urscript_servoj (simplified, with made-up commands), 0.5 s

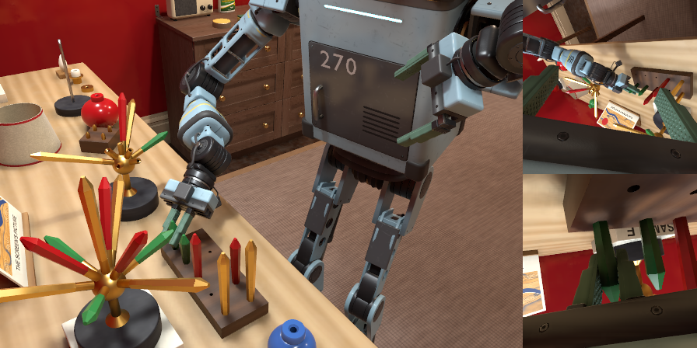R joints 37 39 -59 105 -9 -44 62, 515 -157 69, 83 24 -50, -28 96 -1, 17. L joints 78 73 -45 134 -51 76 -162, 276 187 401, -14 -69 -71, 64 48 -59, 110. Torso joints 501. Base. Camera 921 436 697, -64 -54 -55, -66 75 2
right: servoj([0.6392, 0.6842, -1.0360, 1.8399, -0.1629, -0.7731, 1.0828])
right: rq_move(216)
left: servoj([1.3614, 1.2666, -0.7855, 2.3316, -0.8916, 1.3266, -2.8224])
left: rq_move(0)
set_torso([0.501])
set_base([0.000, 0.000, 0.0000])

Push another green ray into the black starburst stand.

right: servoj([0.7387, 0.7585, -1.0591, 1.9476, 0.0123, -0.8662, 1.0145])
right: rq_move(255)
left: servoj([1.3608, 1.2655, -0.7865, 2.3310, -0.8928, 1.3265, -2.8221])
